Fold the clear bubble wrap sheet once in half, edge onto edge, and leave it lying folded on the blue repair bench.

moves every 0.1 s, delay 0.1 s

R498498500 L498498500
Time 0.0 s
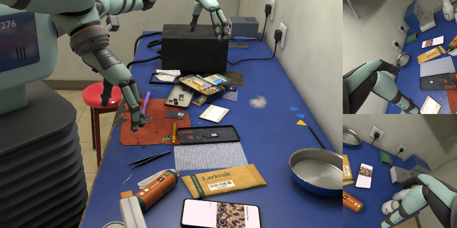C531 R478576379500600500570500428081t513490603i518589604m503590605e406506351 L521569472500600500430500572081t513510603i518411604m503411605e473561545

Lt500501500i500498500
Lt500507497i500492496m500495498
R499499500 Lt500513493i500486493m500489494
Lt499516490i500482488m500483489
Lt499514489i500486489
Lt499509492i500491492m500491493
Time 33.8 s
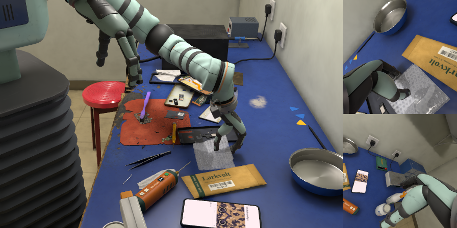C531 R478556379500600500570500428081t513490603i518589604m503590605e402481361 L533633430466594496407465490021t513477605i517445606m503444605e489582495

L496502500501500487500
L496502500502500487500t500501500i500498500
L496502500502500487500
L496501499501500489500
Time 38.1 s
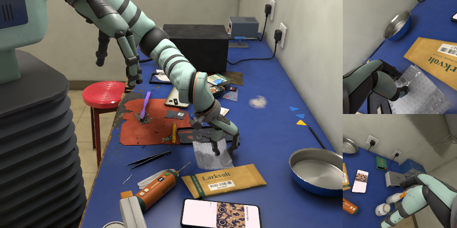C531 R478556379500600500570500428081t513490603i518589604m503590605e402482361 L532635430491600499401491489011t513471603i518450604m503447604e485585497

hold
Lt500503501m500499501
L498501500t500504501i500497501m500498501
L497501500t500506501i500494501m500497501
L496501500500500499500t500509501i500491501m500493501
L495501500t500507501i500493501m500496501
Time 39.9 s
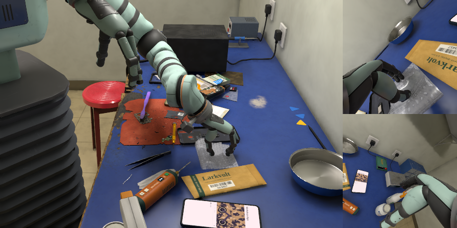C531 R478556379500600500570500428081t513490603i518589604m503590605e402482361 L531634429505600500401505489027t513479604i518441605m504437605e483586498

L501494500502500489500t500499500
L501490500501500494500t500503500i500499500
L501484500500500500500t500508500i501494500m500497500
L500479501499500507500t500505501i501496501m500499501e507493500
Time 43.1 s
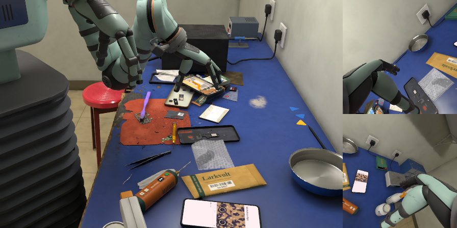C531 R478556379500600500570500428081t513490603i518589604m503590605e402482361 L515593439503600500401503489081t512510603i518410604m503411605e460602478

hold
hold
hold
hold
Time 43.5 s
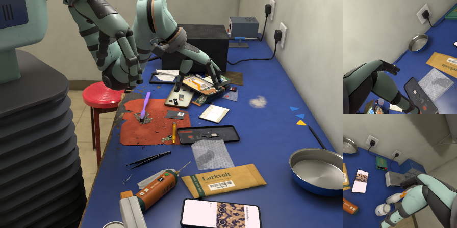C531 R478556379500600500570500428081t513490603i518589604m503590605e402482361 L515593439503600500401503489081t512510603i518410604m503411605e460602478

done
